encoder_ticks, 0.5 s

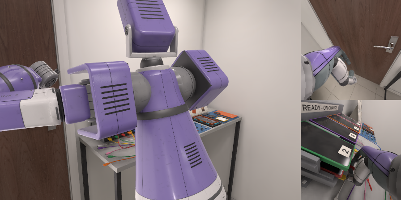R joints 56 3 -34 70 -14 -114 116, 544 -157 900, 16 0 -99, -6 -100 -1, 2, tips 18 34 107, 19 56 108, 7 45 63, -10 43 56. L joints 93 76 -68 140 54 -93 111, 419 261 1132, 24 -25 -94, -71 -71 0, 12, tips 18 -28 106, 18 -66 108, 6 -44 74, -10 -40 66. Torso joints 504. Base. Camera -469 435 1428, 74 -62 -27, -64 -77 1
2682,2081,1660,2843,1894,752,3363,2,18,34,107,19,56,108,7,45,63,-10,43,56,3101,2907,1276,3635,2665,995,3314,12,18,-28,106,18,-66,108,6,-44,74,-10,-40,66,504,0,0,2048

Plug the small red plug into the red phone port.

2698,2069,1667,2806,1890,758,3377,0,19,42,104,20,49,104,7,46,63,-10,43,56,3100,2907,1276,3634,2664,995,3313,13,18,-27,107,18,-66,107,6,-44,74,-10,-40,66,504,0,0,2048
